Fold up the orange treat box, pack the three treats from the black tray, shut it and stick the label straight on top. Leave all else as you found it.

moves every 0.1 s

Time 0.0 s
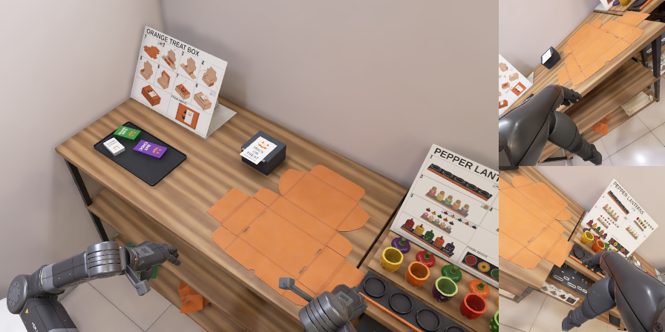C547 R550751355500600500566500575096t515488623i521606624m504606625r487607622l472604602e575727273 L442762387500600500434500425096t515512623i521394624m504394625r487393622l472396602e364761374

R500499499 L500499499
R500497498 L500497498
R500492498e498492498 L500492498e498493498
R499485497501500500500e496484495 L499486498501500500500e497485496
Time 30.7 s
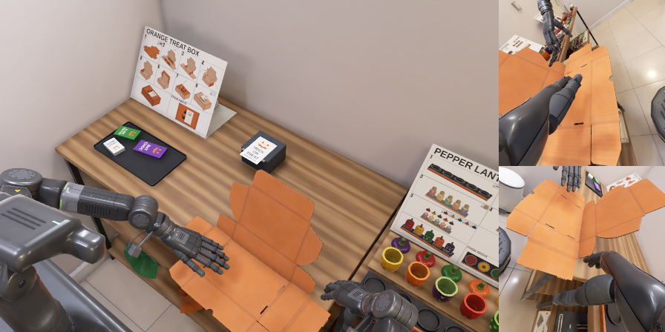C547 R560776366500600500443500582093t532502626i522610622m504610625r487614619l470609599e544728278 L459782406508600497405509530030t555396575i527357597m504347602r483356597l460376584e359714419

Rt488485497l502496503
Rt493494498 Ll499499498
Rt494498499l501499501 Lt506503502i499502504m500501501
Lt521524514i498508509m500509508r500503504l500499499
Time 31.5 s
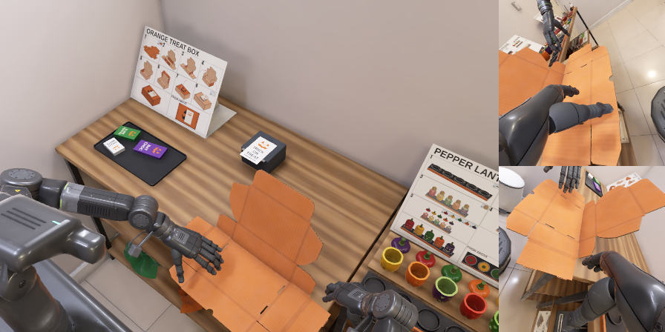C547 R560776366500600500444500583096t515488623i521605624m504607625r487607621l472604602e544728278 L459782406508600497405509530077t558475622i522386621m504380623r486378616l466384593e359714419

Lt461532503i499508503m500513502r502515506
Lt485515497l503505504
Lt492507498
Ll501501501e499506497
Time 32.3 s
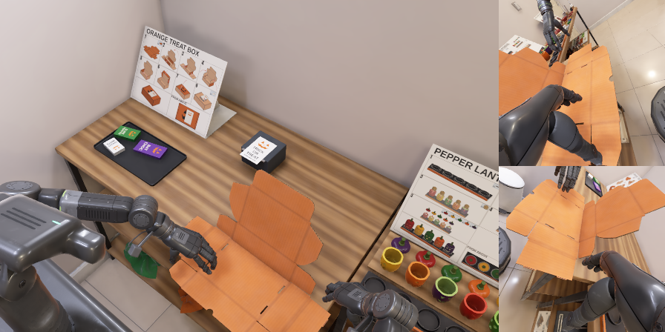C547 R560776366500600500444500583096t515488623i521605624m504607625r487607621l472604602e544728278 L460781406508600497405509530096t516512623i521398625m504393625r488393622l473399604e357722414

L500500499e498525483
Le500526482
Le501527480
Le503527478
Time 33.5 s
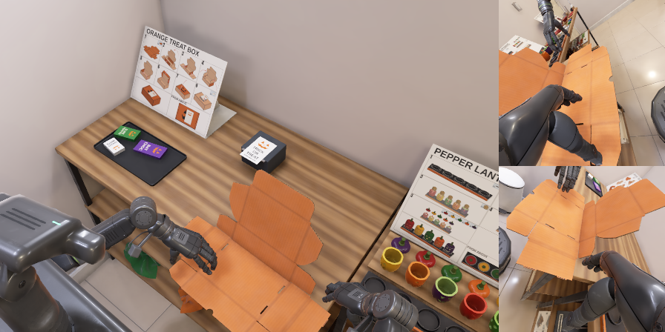C547 R560776366500600500444500583096t515488623i521605624m504607625r487607621l472604602e544728278 L460782406509600497405509530096t516512623i521398625m504393625r488393622l473399604e367755383

hold
Le502501499
hold
hold
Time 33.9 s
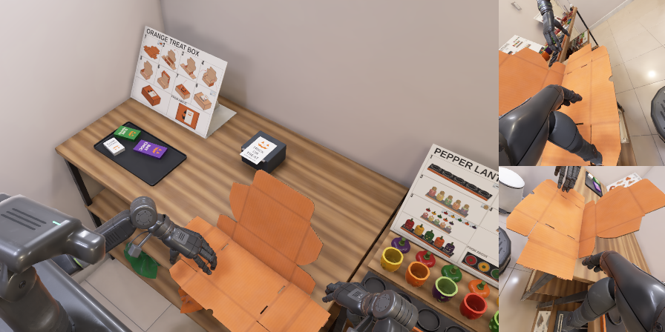C547 R560776366500600500444500583096t515488623i521605624m504607625r487607621l472604602e544728278 L459782406508600497405509530096t516512623i521398625m504393625r488393622l473399604e369757382

R480500507500497499500 L492503484499499493500
R461501515499495499500 L485506467497499486500
R450502518499494499500 L481508458495499483500
R452501518499494499500 L482507460495498483500e466500448
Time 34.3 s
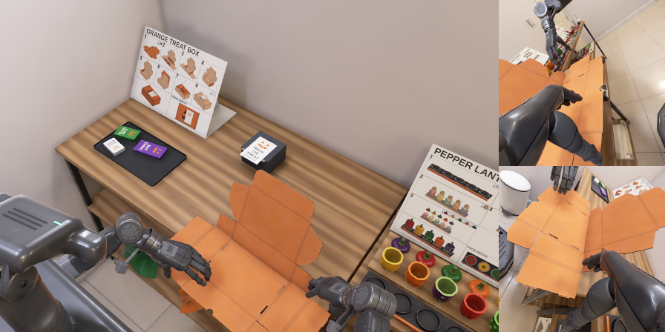C547 R547777371501600499439501579096t515488623i521605624m504607625r487607621l472604602e543731281 L455784394524597494407525528096t516512623i521398625m504393625r488393622l473399604e358758369

R453502519499494499500 L484508460495498483500e470496446
R455503520499494499500 L485511461495498483500e473492447
R457506523499494499500 L487520465495498483500e480492451
R460509528499494500500 L489531471495498484500e492495457
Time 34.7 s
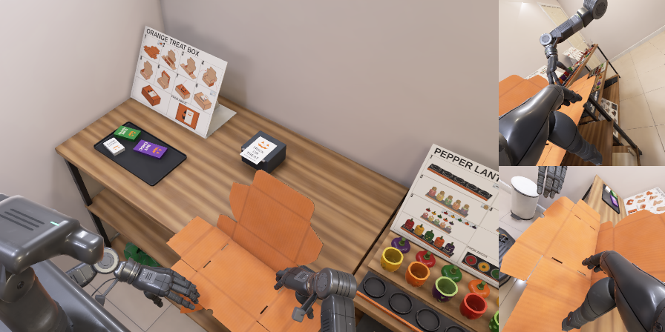C547 R528779379503600498432504573096t515488623i521605624m504607625r487607621l472604602e539735289 L450789378548587488416549523096t516512623i521398625m504393625r488393622l473399604e346755346

R464513532499496500500 L494541480495498484500e507501466
R468515535500498500500 L499546489496498484500
R469516536 L507547499496499484500
R473516533 L516542507497499487500e533517514
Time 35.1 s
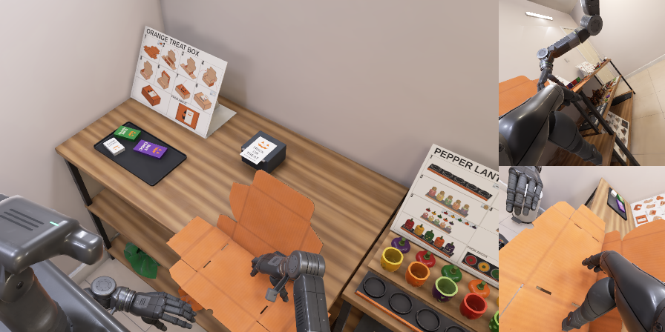C547 R513785394503600497429504570096t515488623i521605624m504607625r487607621l472604602e531738304 L450807372568572484430570516096t516512623i521398625m504393625r488393622l473399604e354758336

R484516521 L525532517499499493500e531515528
R494517508 L529523523500500498500e529512533
R500518501 L521511516e519506522
R501522498 L508502505
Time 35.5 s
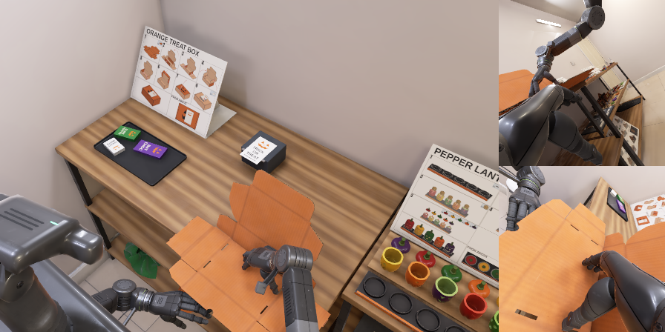C547 R508790400502600500429501570096t515488623i521605624m505604624r487607621l472604602e527740309 L460817379573566484435575515096t516512623i521398625m504393625r488393622l473399604e366763348

R502521496 L498488499501500504500
R502520496 L494477499501500508500
Rm498503503 L494469499502501512500
Rm497504503 L494468500503503514500
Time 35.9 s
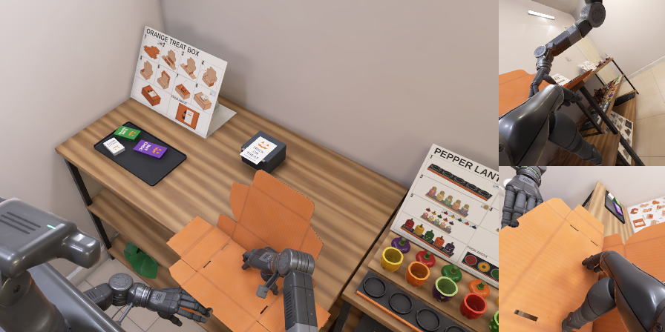C547 R508791400500600503429498570096t515487623i521606624m506603623r487607621l472604602e527741309 L458809378565575485427567517096t516512623i521398625m504393625r488394622l473399604e357760348

Rm497505504 L497467504504505514500
R502519496494500496500i500501500m496506504 L500467508504506514500l499498499
Rm496507504 L505469514504507513500
Rm495508503 L510471519504507513500
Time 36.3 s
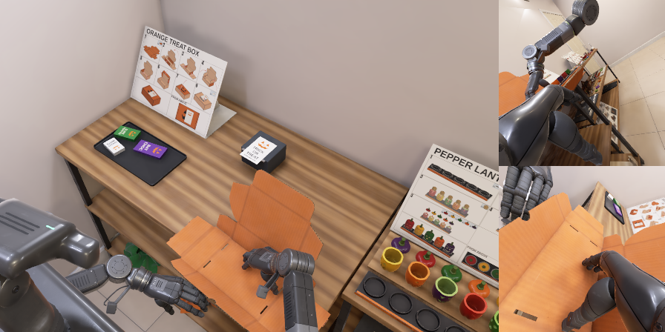C547 R508790400500600504429498570096t515487623i521605624m506603625r487607621l472604602e527741308 L457797380547587485417549527096t516512623i521398625m504393625r488393622l474401605e349755361

Rt500501500i500501500 L514475523504505512500l498495498
Rm495509501 L517479524504502510500l497495497
Rm494510501 L520486525503501509500l497494496
L521493526503500509500
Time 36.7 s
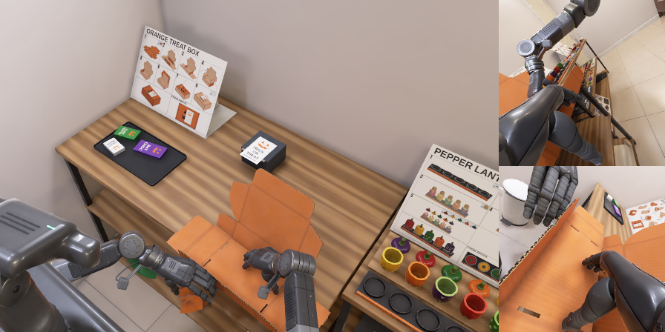C547 R509790400500600504429497570096t515489623i521606624m504607626r487607621l472604602e527741308 L462789388532594488412534534096t516512623i521398625m504393625r488393622l474399603e357755376

Rt501500500 L521499526503500510500l496495497
L520502524503500509500l495494497
Rm496507500 L513503516502499506500
Rt502500499 Lr497498499l499500500
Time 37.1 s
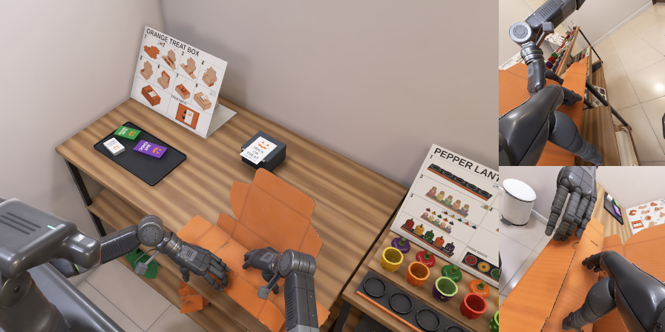C547 R509790400500600504429497570096t515489623i521606624m504607626r487607621l472604602e527741308 L469788396521597492409523535096t516512623i521398625m504393625r491395622l470392600e367755384

Rt502502500m496506500 Lr497497499l502505503
Rt502503500 L501502505r496497499
Rt503504502m497503501 Ll501502502
Lr495497500l501501501
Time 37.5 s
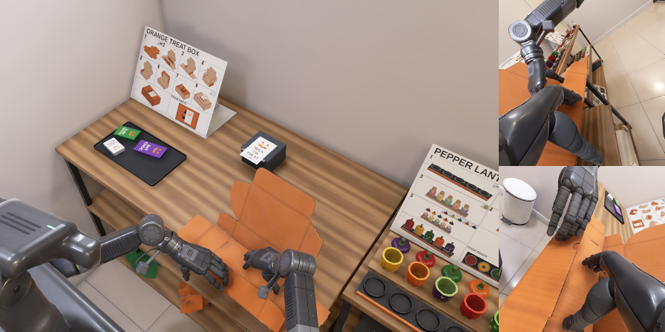C547 R509790400501600504429498570096t514489622i521606624m503610625r487607621l472604602e527741308 L469788396521598493409522535096t516512623i521398625m504393625r491394621l472396602e367755384

Rm497502501
Rt503503501m498501501 Lr494497500l500499500
Rt503502500
Rm498500501 L502503504r493497499
Rm498500502
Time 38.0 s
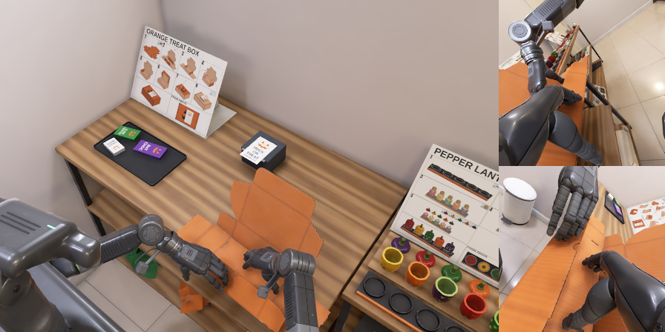C547 R509790400501600503429498570096t515489623i521606624m503609624r487607621l472604602e527741308 L469788396521597493409522535096t516512623i521398625m504393625r491393622l472397603e367755384

Rm498499502 Lr492498499
Rm499499502
Rm499498503 Lr492498500
Rt503503501 Lr492498500
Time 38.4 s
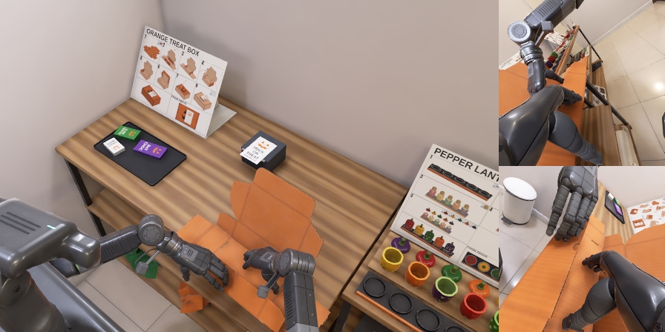C547 R509790400501600503429498570096t515489623i521606624m503609624r487607621l472604602e527741308 L469788396521597493409522535096t516512623i521398625m504393625r489393621l472397603e367755384

Rm499497503 Lr492498500
Rm499497503 Lr492498500
Rm499497503 Lr492498500
Rm499496503 Lr492498500
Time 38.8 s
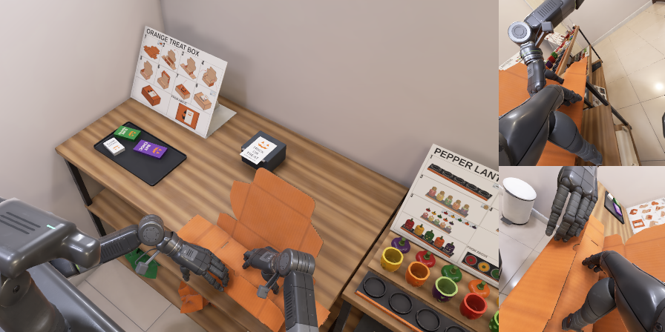C547 R509790401501600504429498570096t515489623i521606624m503608625r487607621l472604602e527741308 L469788396521597493409523535096t516512623i521398625m504393625r488393622l472397603e367755384

Rm500496503
hold
Rm500495503 Lr492498499
hold
Rm500495504
Rm500494504 Lr492498500
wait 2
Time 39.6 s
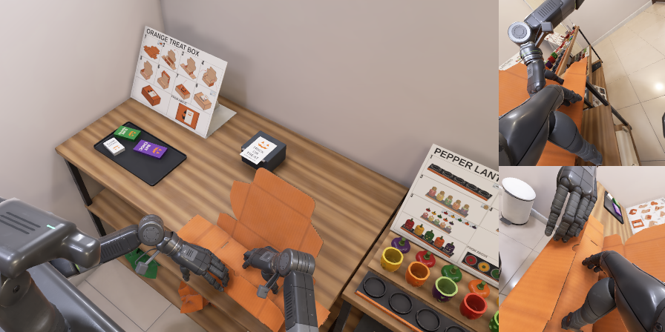C547 R509790401501600504429498570096t516490623i521606624m504608625r487607621l472604602e527741308 L469788396521597493409523536096t516512623i521398625m504393625r487393622l472397603e367755384

Rt501502500m500494503 Lr492498499
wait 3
Rt500503501m499493503
hold
L501502504
Rm500493503 L495500497498499498500
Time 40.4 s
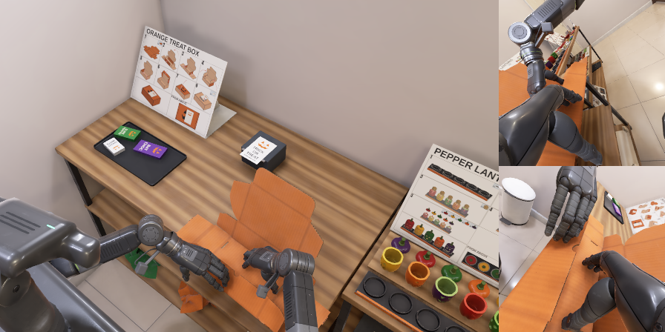C547 R508790401500600504429498570096t516489623i521606624m504607625r487607621l472604602e527741308 L468788396522597493409523535096t516512623i521398625m504393625r485392621l472397603e367755384

L487499489497499494500r494500500
Rt500503500 L482501482496499492500r496501500e472501475
Rt499503500 L480506479496499491500r497503501
L482513479496499491500r500503501
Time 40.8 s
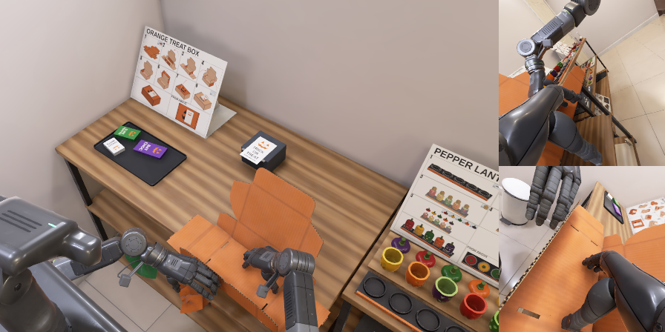C547 R508790401500600504429498570096t516489622i521606624m504607625r487607621l472604602e527741308 L461789387535593488413537533096t516512623i521398625m504393625r481391621l471397603e356755375

Rt499504501 L484517482496500492500r503502501
L491512490r504502501
L497505498499500499500r503501500
Rt499504501 Lr503501500
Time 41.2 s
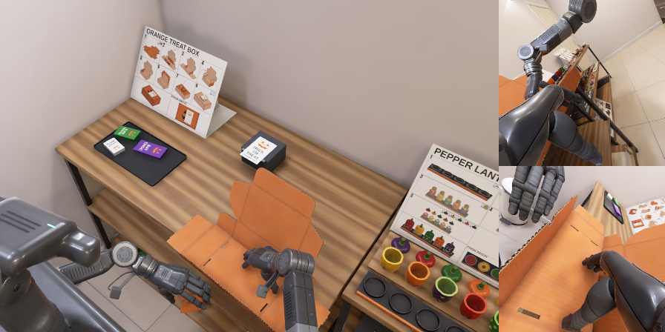C547 R508790401500600504429498571096t516489622i521606624m504607625r487607621l472604602e527741308 L458792383540591486415542532096t516512623i521398625m504393625r485393622l472397603e350754369

Rm500493503 Lr503500500
hold
hold
L502501502
L503501503
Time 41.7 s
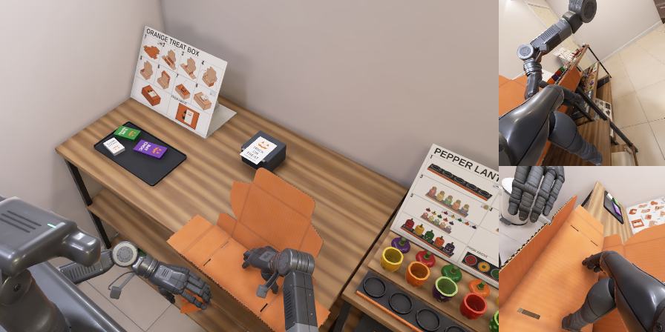C547 R508790401500600504429498571096t516489623i521606624m504607625r487607621l472604602e527741308 L458793383540591486415542532096t516512623i521398625m504393625r488393622l472397603e351754369

Rt498504501 L502501502
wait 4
Rt498503500
Rm501493503
hold
Rt498503501
hold
hold
hold
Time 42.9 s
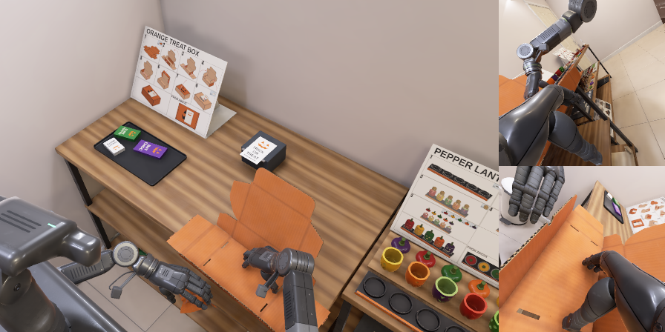C547 R508790401501600504429498571096t515490623i521606624m504606625r487607621l472604602e527741308 L458793383540591486415542532096t516512623i521398625m504393625r488393622l472397603e351754369

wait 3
Rt499502500
hold
hold
Rt499503500
Rt499503501 L498501504499497499500
L491502508499489499500
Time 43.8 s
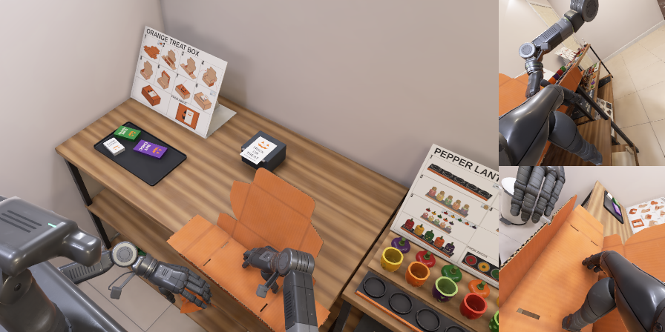C547 R508790401501600504429498571096t516490623i521606624m504606625r487607621l472604602e527741308 L457793384541590487414543529096t516512623i521398625m504393625r488393622l472397603e350754368

L486503511500483499500
Rm500494504 L484502512500482499500
Rt498503500 L485502513500482499500
L486503513500481499500
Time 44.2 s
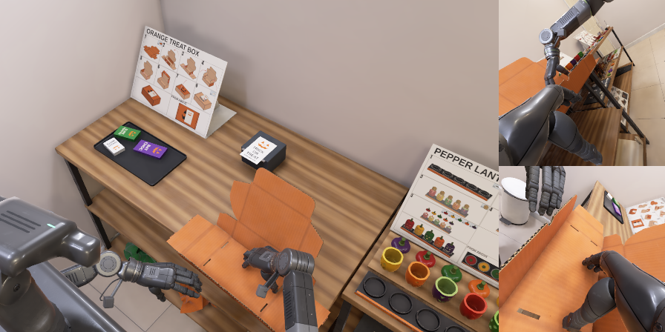C547 R508790401500600504429498571096t515490623i521606624m504606625r487607621l472604602e527741308 L450794390545589498411545505096t516512623i521398625m504393625r488393622l472397603e343752358

L487503513500481499500
Rt499503501 L488503513500482499500e496499466
L488503513500482499500e501501464
Rm500493503 L489503513500481499500
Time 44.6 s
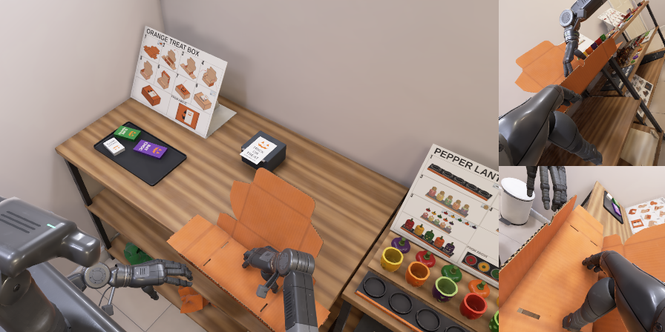C547 R508790401500600504429497571096t515490623i521606624m504606626r487607621l472604602e527741308 L444795395545589510414546480096t516512623i521398625m504393625r488393622l472397603e341751344

L490502519501485499500
L493501530501492500500
Rt500502500m500494502 L499501538500499501500
L507499541499503503500
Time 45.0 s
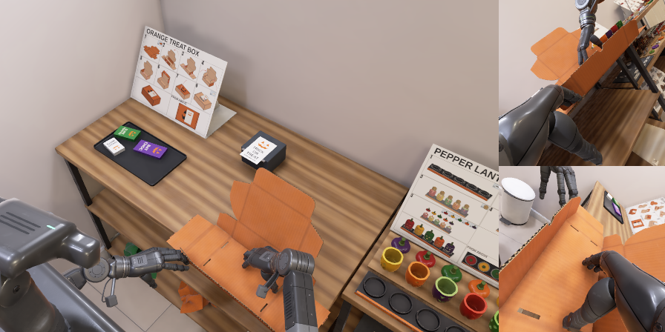C547 R508790401501600504429498571096t515490623i521606624m504606625r487607621l472604602e527741308 L442795408544589515416546472096t516512623i521398625m504394625r488394622l472397603e343753345

L516497538498505505500
Rm500494503 L525496531498508507500
Rt500503501 L531495519498510509500m500499500
L535494505498510510500e532509531
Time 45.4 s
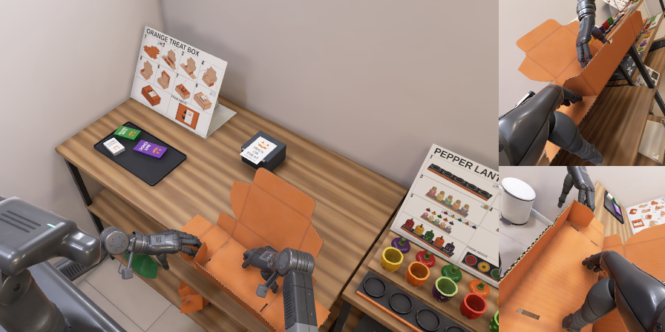C547 R508790401501600504429498571096t515490623i521606624m504606625r487607621l472604602e527741308 L453794418535593508408536482096t516512623i520399626m504394625r488393622l472397603e352756363

L534494492498510511500i501494498e532508522
L530494482498510512500i501493498e529506517
L522493475499509512500i501493498
Rt500502500 L512494469499508511500i501495498
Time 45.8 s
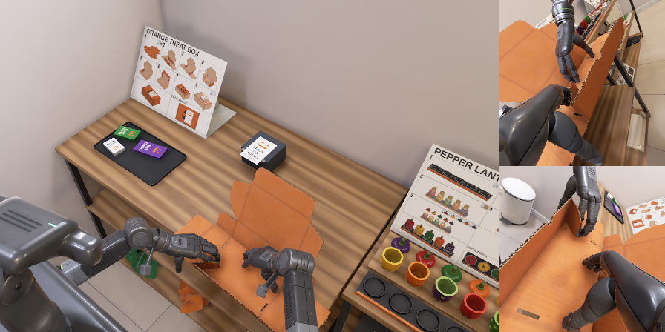C547 R508790401501600504429498570096t515490623i521606624m504606625r487607621l472604602e527741308 L463791409519598502402519495096t516512623i521393624m504393625r488393622l472397603e364759371

L505496473499506508500i501497499
L502498486
Rt500503501 Li501498499
L500501501500500501500i501500500
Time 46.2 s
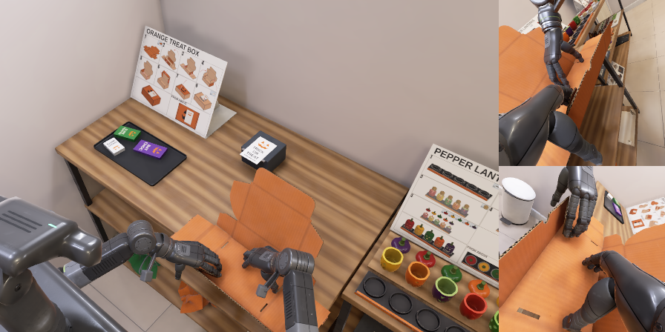C547 R508790401501600504429498570096t515490623i521606624m504606625r487607621l472604602e527741308 L463790403514599501401514498096t516512623i521391623m504393625r488393622l472397603e365760371

Li501501500
Li500502501
hold
Rt500502500 L501500502i500503501
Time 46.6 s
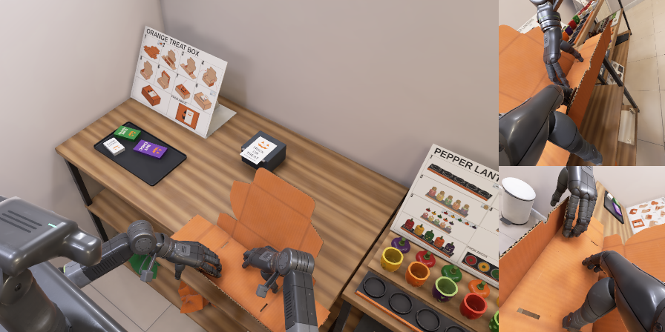C547 R508790401501600504429498570096t515490623i521606624m504606625r487607621l472604602e527741308 L463790403514599501401514498096t516512623i521392623m504393625r488393622l472397603e365760371

Li500503501
Li500503501
Rt500503501
hold
L501501508
L500501523
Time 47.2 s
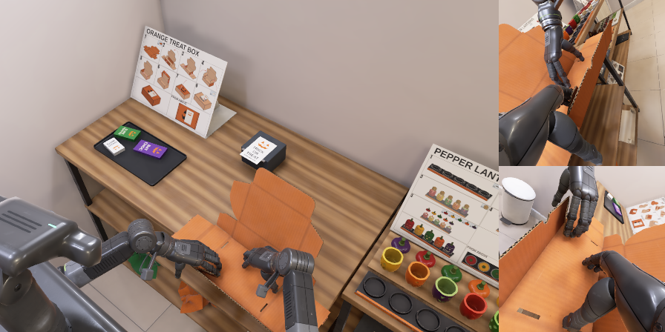C547 R508790401501600504429498570096t515490623i521606624m504606625r487607621l472604602e527741308 L463790405513599501401513498096t516512623i521395624m504393625r488393622l472397603e366759372

Rt501502500 L495500534
L487500535
L478500531i500499500
Rm500494504 L471500524e480491505
